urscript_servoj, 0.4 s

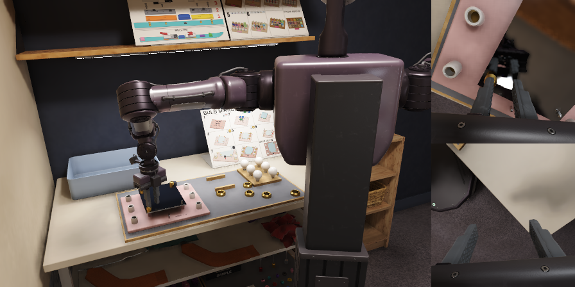R joints 95 37 -110 109 -73 -2 79, 426 -142 921, 0 0 -100, 99 -14 0, 69. L joints 85 122 -116 105 -61 -6 -56, 163 570 855, 0 1 -100, 80 -61 -1, 25. Torso joints 776. Base. Camera -868 169 1459, 93 14 -34, 14 -99 -4
servoj([1.6582, 0.6517, -1.9204, 1.9000, -1.2657, -0.0274, 1.3746]) # right
rq_move(95) # right
servoj([1.4911, 2.1244, -2.0217, 1.8361, -1.0565, -0.1011, -0.9716]) # left
rq_move(198) # left
set_torso([0.776])
set_base([0.000, 0.000, 0.0000])

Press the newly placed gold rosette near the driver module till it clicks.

servoj([1.6609, 0.6428, -1.9175, 1.8946, -1.2712, -0.0215, 1.3786]) # right
servoj([1.4976, 2.0989, -2.0770, 1.8041, -1.0061, -0.0890, -0.9810]) # left
set_torso([0.774])
set_base([0.000, 0.000, 0.0001])
